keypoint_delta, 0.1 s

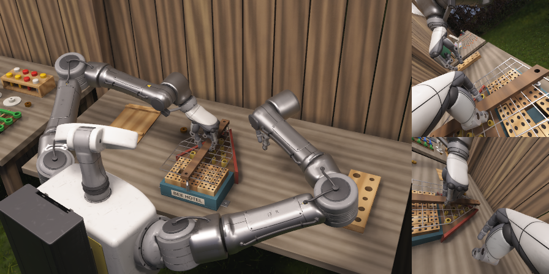R 138 1016 1325, 0 100 0, -28 0 96, 11, tips 15 31 135, 17 70 135, 7 47 80, -11 44 71. L -46 1063 1373, 0 100 0, -92 0 38, 12, tips 15 -31 134, 17 -68 135, 7 -49 67, -11 -46 61. Base. Camera 1188, -3 60 80, 100 4 0

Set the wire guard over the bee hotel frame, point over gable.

R500500500502500496499500504t500500499i500500500m500500500r500500500 L502507500510500497489500506t502467487i506533485m500501501r500500500
